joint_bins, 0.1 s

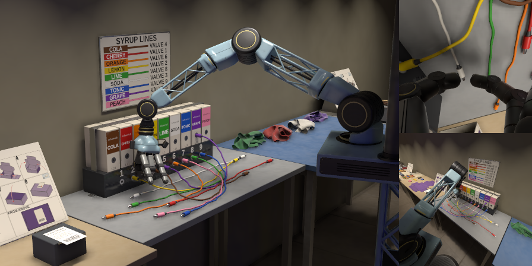R joints 14 61 37 78 -29 50 -116, 855 148 72, -1 18 -98, -78 61 12, 15, tips 0 -20 158, 30 125 157, 0 18 160, -30 123 159. Torso joints 583. Base. Camera -78 2043 781, 34 -91 -24, -94 -35 0

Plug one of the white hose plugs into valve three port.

127 132 132 121 125 134 112 26 128 128 128 128 128 128 128 128 128 128 128 128 128 128 128 128
